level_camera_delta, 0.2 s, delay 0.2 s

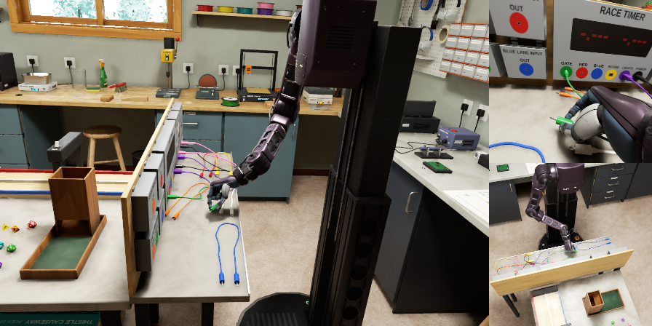R -68 567 1013, -25 82 -52, -94 -7 34, 2, tips 14 28 104, 13 48 105, 6 36 59, -8 34 53, -17 32 48. Base. Camera 611, 2 38 93, 100 -6 0

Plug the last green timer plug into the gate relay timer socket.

R495406463489524491498t502513495i503488495m500500496r500500497l500500498
